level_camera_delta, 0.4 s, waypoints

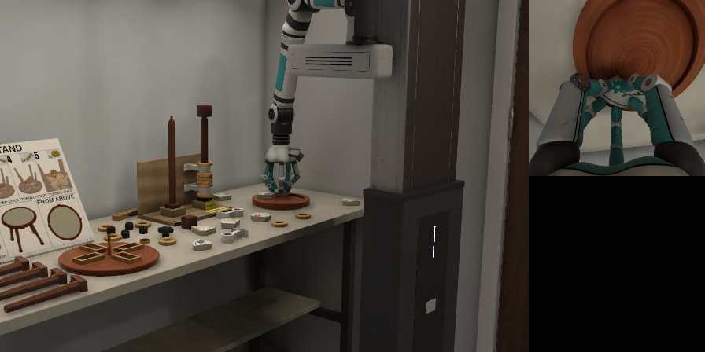R 58 462 2381, -1 100 0, -96 -1 27, 37, tips 0 -25 145, 25 -9 145, 16 22 145, -17 22 145, -26 -7 145. Camera 1260, 0 17 98, 100 -1 0

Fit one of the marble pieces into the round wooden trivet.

R500500500500500500512t500492501i507498502m503505501r498505501l496497502
